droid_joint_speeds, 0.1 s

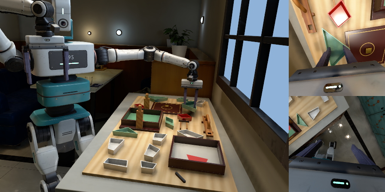R joints 156 29 -136 101 -38 83 -136, 401 -183 323, 0 0 -100, 0 -100 0, 128. L joints 105 71 -122 50 -75 79 -73, 427 669 68, 0 1 -100, -75 -66 0, 52. Torso joints 353. Base. Camera 1326 -443 519, -75 61 -27, 62 78 4

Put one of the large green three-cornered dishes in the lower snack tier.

[0.00, 0.00, 0.00, 0.00, 0.00, 0.00, 0.00, 0.00, 0.35, 0.35, 0.10, 1.30, -0.43, 0.18, 1.02, 0.52, 0.000, 0.000, 0.000, 0.00]
